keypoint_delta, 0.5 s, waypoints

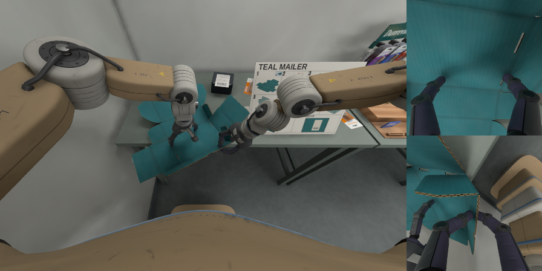R 73 473 270, -45 89 11, 47 33 -82, 0, tips 0 -9 145, 0 5 145. L -88 505 344, -12 98 18, -78 1 -62, 111, tips 0 64 147, 0 -63 146. Base. Head 0 55. Camera 527, 0 82 57, 100 0 0

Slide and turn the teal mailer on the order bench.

R500501500491494516509507484t500486500i500515501 L500500500503500503496500497t500500500i500500500 B500500500
